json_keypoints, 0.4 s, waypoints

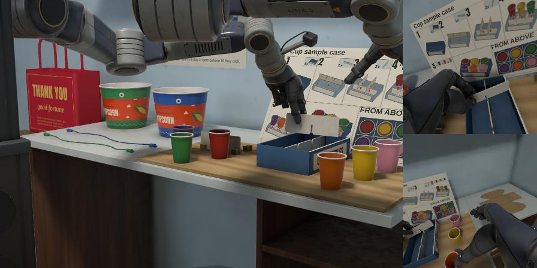R 537 -212 230, 31 63 -71, 90 -44 0, 96, tips 15 -12 123, 21 106 124, 4 106 125, -13 107 122, -28 104 102. L 673 78 110, 11 -23 -97, -90 -44 0, 0, tips 15 -38 125, 24 -51 126, 7 -52 126, -10 -42 56, -22 -42 51. Base. Camera -352 -739 319, 65 74 -19, 75 -66 -1
{"right": {"points": [499.5, -287.9, 315.2, 484.8, -186.2, 230.3, 588.9, -237.4, 230.2], "thumb": [15.0, -12.0, 123.1], "index": [21.1, 105.6, 124.2], "middle": [4.0, 106.3, 125.3], "ring": [-12.5, 106.7, 121.6], "little": [-28.1, 104.4, 102.2]}, "left": {"points": [659.8, 105.5, 225.8, 664.2, 73.9, 109.7, 682.2, 82.6, 109.8], "thumb": [15.0, -38.3, 124.6], "index": [24.1, -51.4, 126.0], "middle": [6.8, -52.4, 125.5], "ring": [-9.8, -42.4, 55.9], "little": [-22.1, -42.0, 50.7]}, "base": [0.0, 0.0, 0.000]}

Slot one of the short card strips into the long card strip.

{"right": {"points": [499.3, -287.7, 315.6, 484.6, -186.0, 230.7, 588.7, -237.2, 230.7]}, "left": {"points": [654.8, 104.9, 220.5, 663.5, 73.4, 104.6, 681.2, 82.8, 105.1], "thumb": [16.3, -47.7, 121.1], "index": [22.2, -46.6, 124.1], "middle": [6.2, -47.8, 123.3], "ring": [-9.9, -42.6, 55.8], "little": [-21.8, -42.1, 50.6]}}
